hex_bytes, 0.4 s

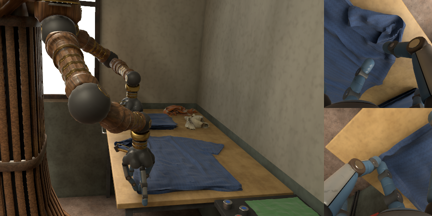R -59 653 1136, -1 100 1, 95 0 32, 0, tips 0 -5 179, 116 0 177, -2 10 184, -116 0 177. L -145 567 1614, -3 100 -1, -97 -3 -23, 30, tips 0 26 178, 142 0 161, 0 -24 178, -142 0 161. Base. Camera 1484, 2 26 97, 100 -7 0

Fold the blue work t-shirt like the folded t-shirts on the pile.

800800800800800800FFF8008008008008008008008008008008008007E981585884A8057FFD2C8008008008128007EB8008008007D88007D3800800800
